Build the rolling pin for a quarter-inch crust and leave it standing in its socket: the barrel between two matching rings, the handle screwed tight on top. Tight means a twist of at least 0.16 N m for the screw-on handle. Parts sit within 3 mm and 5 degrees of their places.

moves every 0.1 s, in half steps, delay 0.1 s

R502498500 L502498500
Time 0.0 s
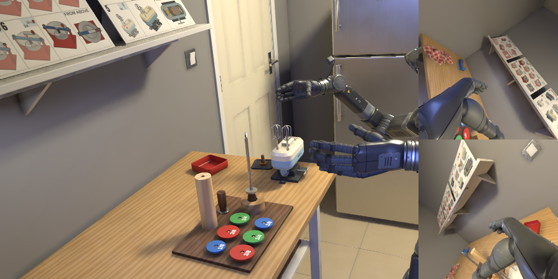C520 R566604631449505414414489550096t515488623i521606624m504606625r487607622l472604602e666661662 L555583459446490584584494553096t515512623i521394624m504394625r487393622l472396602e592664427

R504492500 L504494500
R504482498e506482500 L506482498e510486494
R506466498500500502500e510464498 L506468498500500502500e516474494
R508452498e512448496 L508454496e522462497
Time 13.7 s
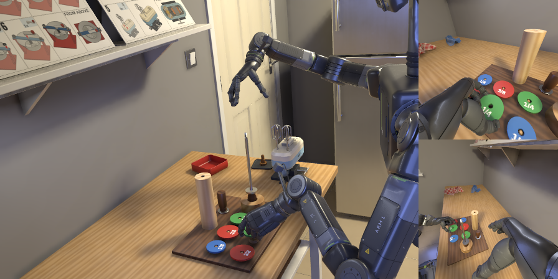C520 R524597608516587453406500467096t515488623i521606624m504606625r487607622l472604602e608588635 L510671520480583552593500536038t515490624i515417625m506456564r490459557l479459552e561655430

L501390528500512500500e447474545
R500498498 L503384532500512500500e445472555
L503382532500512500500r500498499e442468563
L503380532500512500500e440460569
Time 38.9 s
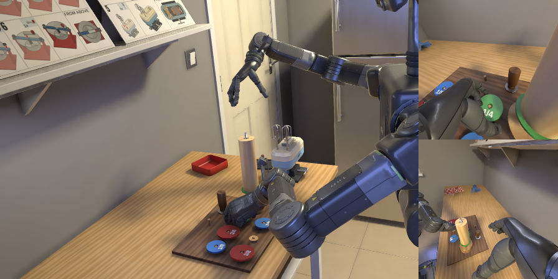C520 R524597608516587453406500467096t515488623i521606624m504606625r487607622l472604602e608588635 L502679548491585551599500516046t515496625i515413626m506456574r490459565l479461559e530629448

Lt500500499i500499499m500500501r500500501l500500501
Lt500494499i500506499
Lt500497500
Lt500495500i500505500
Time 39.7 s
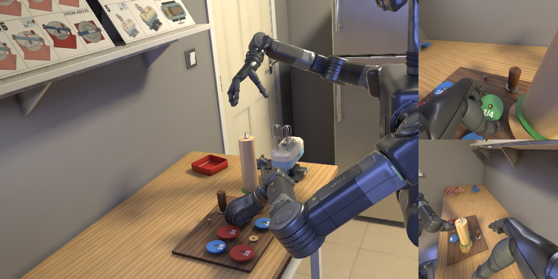C520 R524597608516587453406500467096t515488623i521606624m504606625r487607622l472604602e608588635 L502679548491585551599500516039t515491624i515417625m506456573r490459565l479461559e530629448

Lt501483498i501516498m500500497r500500497l501499497
Lm500500497r500500497
Lm500500497r500500497l500500498
Lm500500497r500500497l500500498
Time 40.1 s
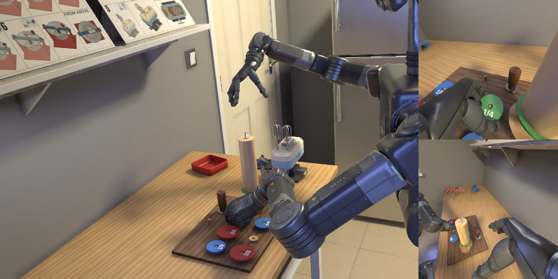C520 R524597608516587453406500467096t515488623i521606624m504606625r487607622l472604602e608588635 L502679548491585551599500516038t515490624i515417625m506456570r490459561l479460556e530629448

hold
L502494498m500500497r500499497l500499498
L502476498500502500500
L500454498m500500497l500499498e484476498
L500428498500504500500m500499498r499499498e478464495
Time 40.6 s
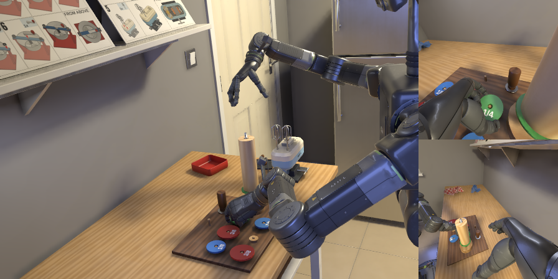C520 R524597608516587453406500467096t515488623i521606624m504606625r487607622l472604602e608588635 L502678548492586551599500516038t515490624i515417625m506456565r490459558l479459553e530629448

L500410498500506500500e474456495
L500396500500508500500e474450495
L500388498500508500500e474446497
L500382498500506500500e476444499
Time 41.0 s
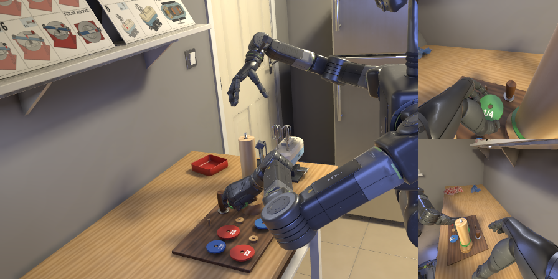C520 R524597608516587453406500467096t515488623i521606624m504606625r487607622l472604602e608589635 L502662548493586551599500513039t515490624i515417625m506455563r490458556l478459551e525621447

L502382498500506500500e478442501
L502384500500508498500e480440506
L502384498498508500500e482438508
L500384498498506500500e484438510
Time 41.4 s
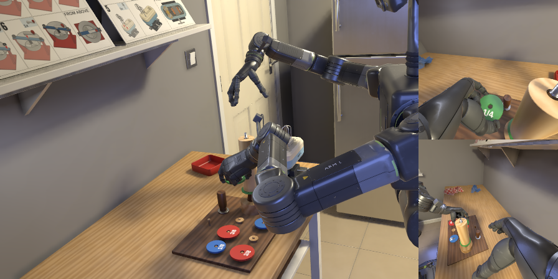C520 R524597608516587453406499467096t515488623i521606624m504606625r487607622l472604602e608588635 L502640548496586552600500508039t515490624i515417625m506455563r490458556l478459551e521610447

L502382498500504500500e486438512
L502382500500506498500e488438514
L506388502500508500500e490438514
L518412520500510500500
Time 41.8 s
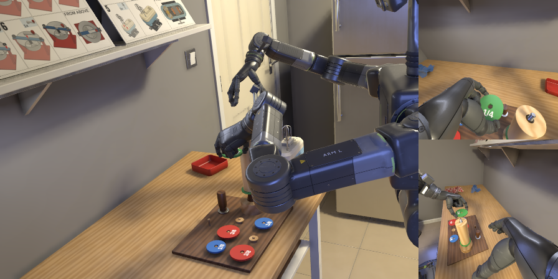C520 R524597608516587453406500467096t515488623i521606624m504606625r487607622l472604602e608588635 L502618548498586551600499505039t515490624i515417625m506455563r490458556l478459551e518598448

L533446541500510500500
L549482561500510498500
L556502569
L551510561500504500500
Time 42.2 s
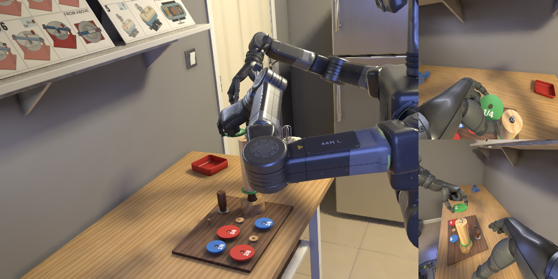C520 R524597608516587453406500467096t515488623i521606624m504606625r487607622l472604602e608589635 L506606553501586551600499499039t515490624i515417625m506455563r490458556l478459551e518591456

L537510543
L520504520500502500500
hold
hold
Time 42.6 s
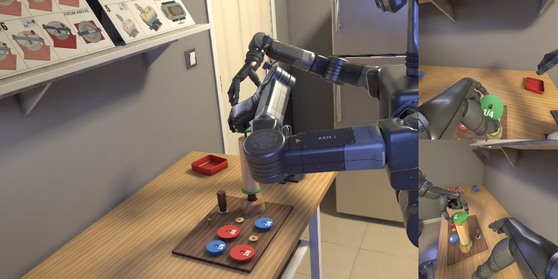C520 R524597609516587453406500467096t515488623i521606624m504606625r487607622l472604602e608589635 L515608565503586550600499496039t515490624i515417625m506455563r490458556l478459551e519592466

hold
hold
L500502498
L498508498502500500500
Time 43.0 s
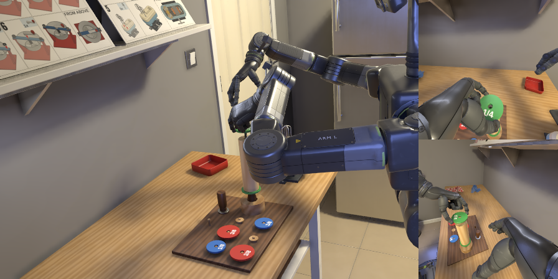C520 R524597608516587453406500466096t515488623i521606624m504606625r487607622l472604602e608589635 L515608565503586550600499496039t515490624i515417625m506455563r490458556l478459551e519592466

L498512496
L498514496
L500514496e500502498
L502514498
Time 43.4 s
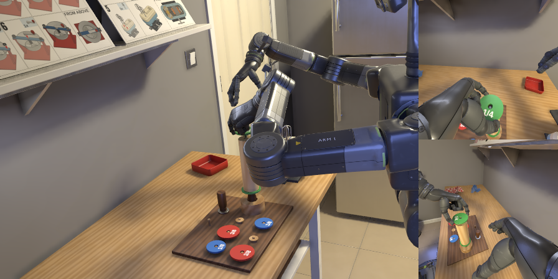C520 R524597608516587453406500467096t515488623i521606624m504606625r487607622l472604602e608589635 L514611565503586551600499496039t515490624i515417625m506455563r490458556l478459551e519594465

L502512498
L502514496
L502514496
L502512496
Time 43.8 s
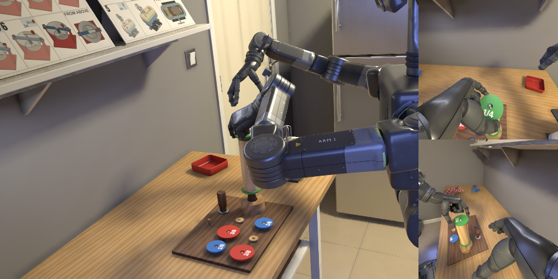C520 R524597608516587453406500467096t515488623i521606624m504606625r487607622l472604602e608589635 L514614565503586551600499496039t515490624i515417625m506455563r490458556l478459551e519595465

L502508496
hold
hold
hold
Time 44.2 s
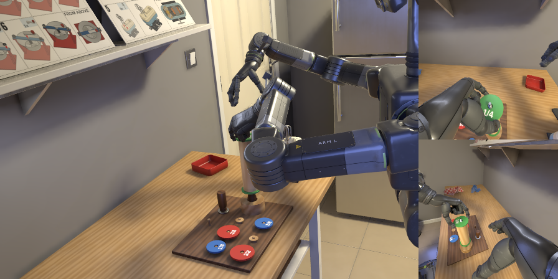C520 R524597608516587453406500467096t515488623i521606624m504606625r487607622l472604602e608589635 L514616565503586551600499496039t515490624i515417625m506455563r490458556l478459551e519596464

hold
Ri501500500r500492501l500499501
Ri502500500m501500500r500462496l502480507
Rm502500500r502437471l505448499
Ri502500500m502500500r502445450l507437472
Rr502472451l505457452
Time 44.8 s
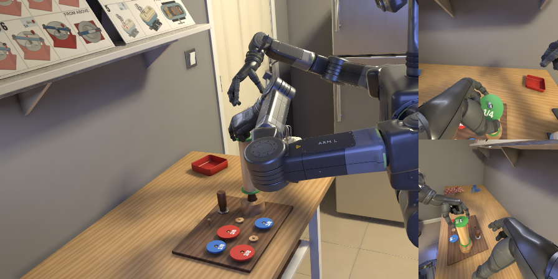C520 R524597608516587453406500467096t515488623i523605624m505606625r487568617l474582609e608589635 L514616565503586551600499496039t515490624i515417625m506455563r490458556l478459551e519596464

Rr501495472
Rl500500481
Rr500501497
R492506490502496502500t500505501i500491501m500494500r500500498l501500498 Lt500492500i501508500
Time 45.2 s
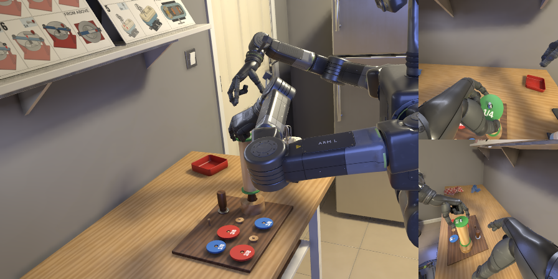C520 R524597608516587453406500467096t515488623i524605624m506606625r490540568l478538563e608589635 L514616565503586551600499496039t515490624i515417625m506455563r490458556l478459551e519596464

R478520479504488504500t500511501i500486501m500489500 Lt500499500i500501500
R457540465508476508500t500511501i500486500m500488500 Lt500501500i500499500
R439556451512468512500t500513500i500489500m500488500 Lt500502500i500499500
R427570440514464516500t500513500i500488500m500488500 L500498498t500502500i500498500
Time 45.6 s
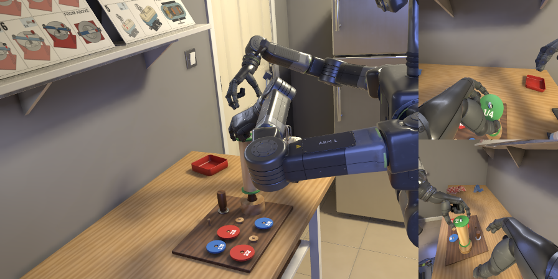C520 R520601606517588456409498460082t515497624i524592625m506597625r490540566l479539560e604590633 L514616565503586551600499496041t515492624i515416625m506455563r490458556l478459551e519596464

R426576436514462516500t500513500i500487500m500488500 Lt500503500i500498500
R430578434514460518500t500513500i500488500m500488500 L502496488506500500500t500507500i500492500m500501504r500500503l500501502
R434580432516458518500t500511500i500495500m500489500e423522448 L501494472518502498500t500512500i500487500m500501507r500501504l500502505
R440584429516456518500t500503500i500497500m500495500e427520444 L501496450534502497500t500511500i500488500m500502507r500502508
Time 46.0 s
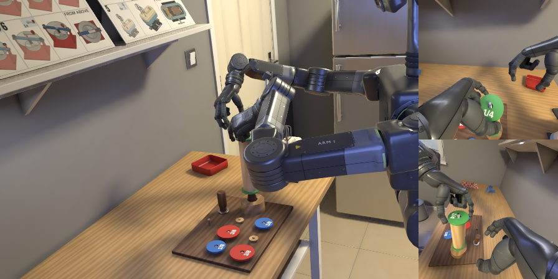C520 R506616595518593468422494438052t515512624i524577625m506582625r490540566l479539560e588595626 L514616564503586552600499496046t515495624i515412625m506455564r490458557l478459552e519596464

R446586425518454520500t500502500m500496500 L504500430550504497500m500500506
R454590421517452522500i500498500 L512512422560504497500m500500504l501500502
R464592421517452522500t500509499i499495499m500495499r500500498l500501498 L522528425564504498500r500500502l501500502
R474592425518454520500t500501500i500499500m500499500r501500500l500501500 L523542441566504496500m500500502r500500502e571614374
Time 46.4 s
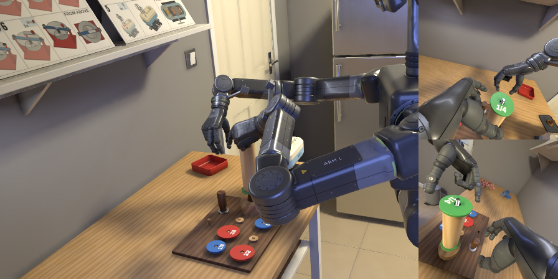C520 R496631584514597481442493419043t515517624i524575625m506576625r490540566l479539560e575600615 L514615556505571570600498494062t515506624i515400625m506457572r490460564l478461556e521609443

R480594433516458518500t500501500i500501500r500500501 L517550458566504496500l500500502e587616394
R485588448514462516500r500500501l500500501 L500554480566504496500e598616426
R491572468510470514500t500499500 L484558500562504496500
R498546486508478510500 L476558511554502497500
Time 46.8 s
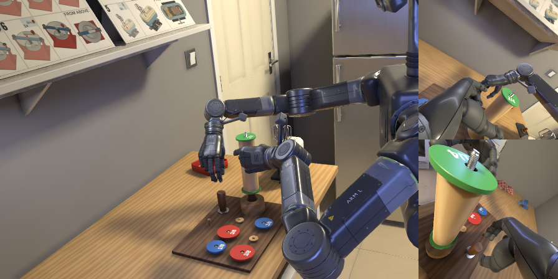C520 R489651569504600496472498404039t515520624i524574625m506574625r490540566l479539560e567606604 L517623546509530595600499491063t515506624i515400625m506457574r490460566l478461559e536630423

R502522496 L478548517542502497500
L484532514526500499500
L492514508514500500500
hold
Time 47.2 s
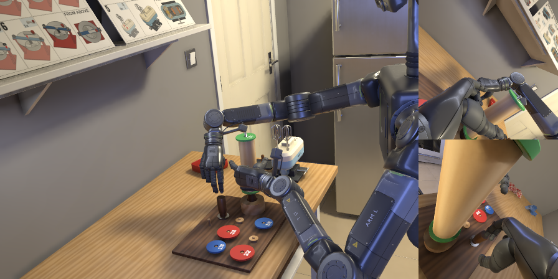C520 R489658568500600500482500402039t515519624i524574625m506574625r490540566l478539560e566609601 L513631549512502599599500488063t515506624i515400625m506457574r490460566l478461559e551647425

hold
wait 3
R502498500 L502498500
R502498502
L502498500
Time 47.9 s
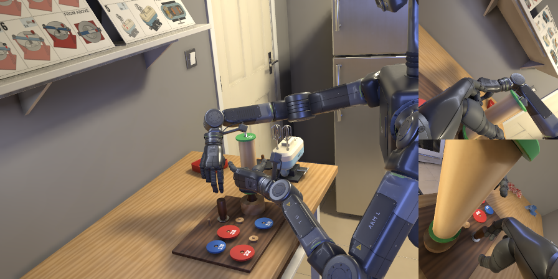C520 R489658568500600500482500402039t515519624i524574625m506574625r490540566l478539560e566608601 L512632549511500599599500489063t515506624i515400625m506457574r490460566l478461559e553649426

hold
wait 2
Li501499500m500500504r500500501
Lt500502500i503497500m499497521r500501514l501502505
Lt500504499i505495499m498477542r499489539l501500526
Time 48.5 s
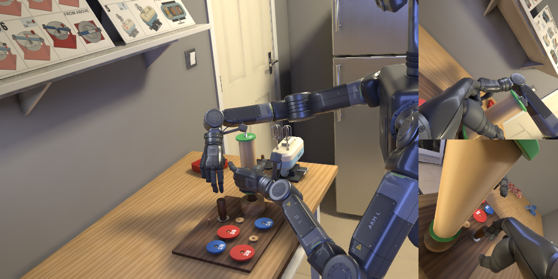C520 R489658568500600500482500402039t515519624i524574625m506574625r490540566l478539560e566608601 L512632549511500599599500489063t515506624i515400625m506457575r490460566l478461559e553649426

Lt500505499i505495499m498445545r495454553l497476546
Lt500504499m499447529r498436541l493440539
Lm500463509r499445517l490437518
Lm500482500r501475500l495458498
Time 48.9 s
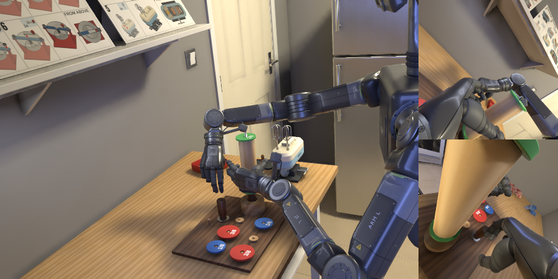C520 R489658568500600500482500402039t515519624i524574625m506574625r490540566l478539560e566608601 L512632549511500599599500489087t515511623i520395624m504423623r488437616l478453597e553649426

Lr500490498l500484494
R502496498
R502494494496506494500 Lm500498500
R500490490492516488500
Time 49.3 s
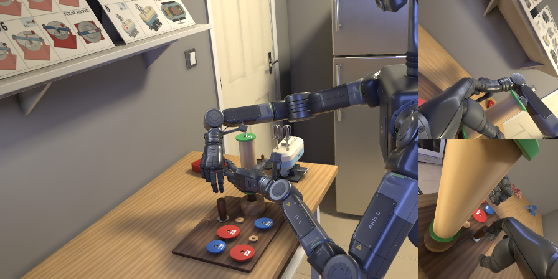C520 R489658568500600500482500402039t515519624i524574625m506574625r490540566l478539560e566608601 L512632549511500599599500489096t515512623i521394624m504394625r487394622l472397603e553649426

R498488482489526478500
R497488478485534472500
R497490474481538468500
R497494474481542466500
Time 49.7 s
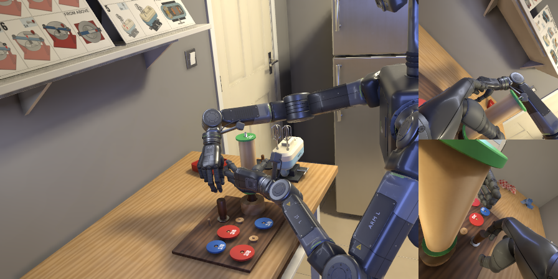C520 R489656565512599492467496406039t515519624i524574625m506574625r490540566l478539560e564608599 L512632549511500599599500489096t515512623i521394624m504394625r487394622l472397603e553649426

R497498474481542464500
R497504474481544464500
R497508474481540466500
R499510478483536470500
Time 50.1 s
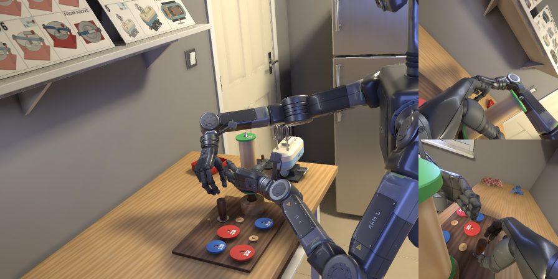C520 R488655559530592473441496419039t515519624i524574625m506574625r490540566l478539560e562610595 L512632549511500599599500489096t515512623i521394624m504394625r487394622l472397603e553649426

R500510482487528478500e502510500
R502508488492520486500
R502502494496510494500
hold
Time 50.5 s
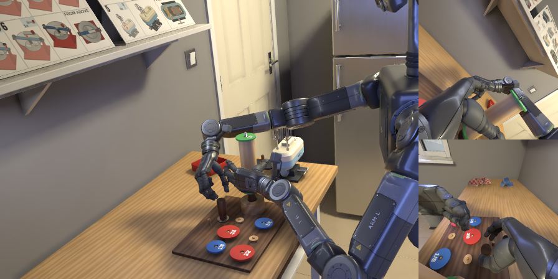C520 R488657555538583458426500433039t515519624i524574625m506574625r490540566l478539560e563612595 L512632549511500599599500489096t515512623i521394624m504394625r487394622l472397603e553649426

hold
R502512500
R500526500 L502498500
R502538500
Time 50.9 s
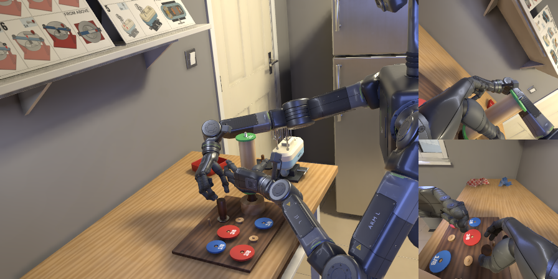C520 R488658555538582457425500434039t515519624i524574625m506574625r490540566l478539560e563613595 L512632549511500599599500489096t515512623i521394624m504394625r487394622l472397603e553649426

R502538500
R502532500
R502520500
R502510498
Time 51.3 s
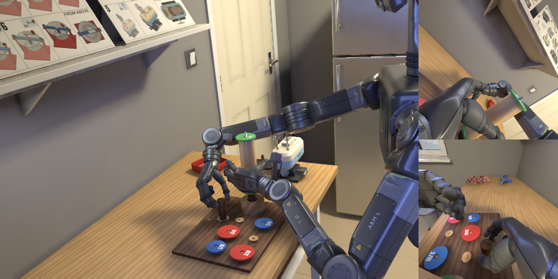C520 R488666555538582457425500434039t515519624i524574625m506574625r490540566l478539560e562615591 L512632549511500599599500489096t515512623i521394624m504394625r487394622l472397603e553649426

hold
hold
hold
Rt500506500i500495500m500494500
Rt500511500i500489500m500489500
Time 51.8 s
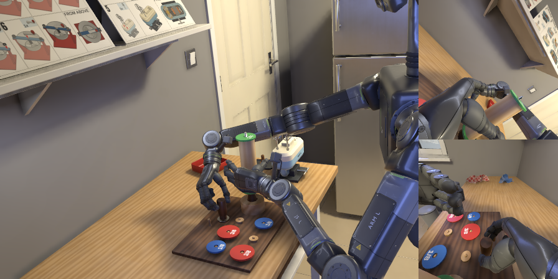C520 R488667555538582457425500434039t515519624i524574625m506574625r490540566l478539560e562615590 L512632549511500599599500489096t515512623i521394624m504394625r487394622l472397603e553649426

Rt500503500i500499500m500499500
Rt501510498i499496499m500496498r500500498l501500498
Rt501516496i499494498m500494497r500500497
Rt502520495i499490498m500490497l501500497
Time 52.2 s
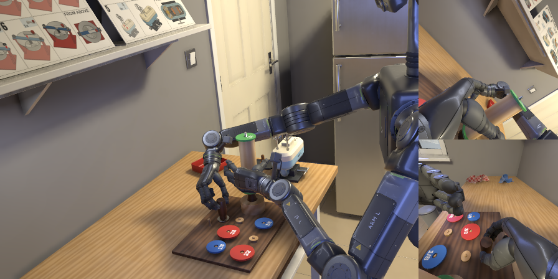C520 R488667555538582457425500434026t515527624i523568625m506568625r490540565l479539559e562615591 L512632549511500599599500489096t515512623i521394624m504394625r487394622l472397603e553649426

Rt501517495m500490497r500500497
Rt501517495i499491498m500490497r500500497l501500497
Rr500500497
Rr500500497l500500498
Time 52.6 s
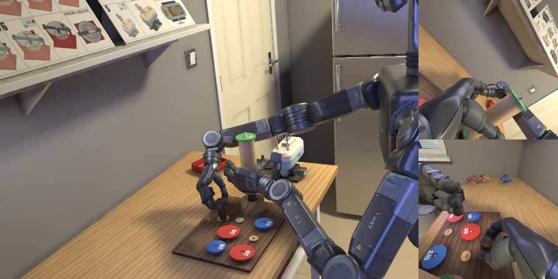C520 R488667555538582457425500434023t516529624i523567625m506567625r490540562l479539556e562615591 L512632549511500599599500489096t515512623i521394624m504394625r487394622l472397603e553649426

Rr500500497l500500498
R502494500 Lt500497501i500503501m500503500r500502500l500502501
R502476500500498500500r500501498l500501498 Lt500492501i500508501m500508500r500508500l500507503
R502454500500496500500 Lt500489501i500511501m500512500r500511500l500504502
R502434502500492500500 Lt500494500i500506500m500511500r500510500l499505502
